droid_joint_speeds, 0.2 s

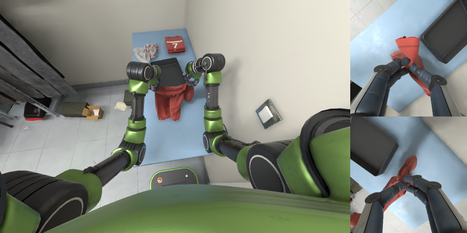R joints 0 20 117 -151 95 -38, 602 -171 1088, 21 0 -98, -66 -74 -14, 0, tips 0 -12 142, 12 -1 144, -12 -1 145. L joints -19 22 113 11 -87 158, 599 27 1090, 21 1 -98, 73 -67 15, 0, tips 0 8 145, 12 -5 147, -12 -5 147. Torso joints 672. Base. Head -8 62. Camera 98 -10 1658, 46 -7 -88, -14 -99 0

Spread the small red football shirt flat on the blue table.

[0.00, 0.02, 0.00, 0.00, 0.02, 0.01, 1.00, 0.000, 0.000, 0.000, 0.000, 0.000, 0.000, 0.000, 0.000, 0.000, 0.00, 0.01, 0.00, 0.00, -0.01, 0.00, 1.00, 0.000, 0.000, 0.000, 0.000, 0.000, 0.000, 0.000, 0.000, 0.000, 0.000, 0.000, 0.000, 0.00, 0.00, 0.00]
